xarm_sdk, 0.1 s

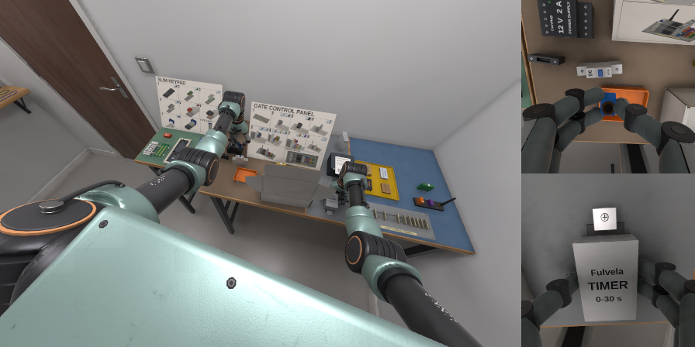R 584 -165 934, 0 0 -100, 12 -99 0, 53, tips 0 -36 145, 12 35 146, -12 35 146. L 644 329 1069, 0 0 -100, 12 -99 0, 8, tips 0 13 145, 12 -12 145, -12 -12 146. Base. Camera 123 26 1695, 52 20 -83, 35 -94 0
right.set_servo_cartesian([584.1, -164.6, 934.3, -179.9, 0.0, 6.7])
right.set_gripper_position(358)
right.move_thumb(0.0, -35.5, 145.0)
right.move_index(11.5, 34.7, 146.4)
right.move_middle(-11.5, 34.8, 146.4)
left.set_servo_cartesian([644.4, 329.1, 1068.8, -180.0, 0.2, 6.8])
left.set_gripper_position(55)
left.move_thumb(0.0, 13.2, 144.8)
left.move_index(11.5, -12.1, 145.4)
left.move_middle(-11.5, -11.9, 145.8)
base.move(0.0, 0.0, 0.0)

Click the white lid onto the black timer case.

right.set_servo_cartesian([583.8, -164.5, 934.1, -179.8, 0.1, 6.7])
right.set_gripper_position(406)
right.move_thumb(0.0, -38.6, 144.9)
right.move_index(11.5, 37.8, 146.4)
right.move_middle(-11.5, 37.9, 146.5)
left.set_servo_cartesian([644.7, 329.3, 1068.6, -180.0, 0.1, 6.8])
left.set_gripper_position(0)
left.move_thumb(0.0, -12.0, 131.6)
left.move_index(11.5, 9.5, 133.8)
left.move_middle(-11.5, 11.7, 133.3)
base.move(0.1, -0.2, 0.0)
